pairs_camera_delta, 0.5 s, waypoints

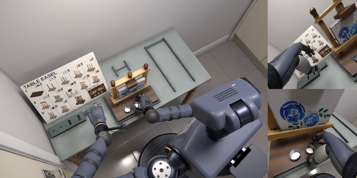R 18 92 1416, -42 27 87, 20 -90 38, 52, tips 15 14 124, 24 79 125, 6 82 125, -10 40 65, -21 40 59. L -177 125 1244, -14 4 99, 31 95 1, 38, tips 15 -20 124, 23 -73 126, 6 -73 125, -10 -41 66, -22 -40 59. Base. Camera 1405, 1 -39 -92

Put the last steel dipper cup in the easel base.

R: position x=+59 y=-17 z=-33 rotation rx=-2.2 ry=-1.5 rz=-0.9 grip=+2 thumb thumb_x=+0 thumb_y=+0 thumb_z=+0 index index_x=+0 index_y=+2 index_z=+0 middle middle_x=+0 middle_y=-1 middle_z=+0 ring ring_x=+0 ring_y=+0 ring_z=+1 little little_x=+0 little_y=-1 little_z=+1 | L: position x=+0 y=+0 z=+0 grip=+1 thumb thumb_x=+0 thumb_y=+0 thumb_z=+0 ring ring_x=+0 ring_y=+0 ring_z=-1 little little_x=+0 little_y=+0 little_z=+0
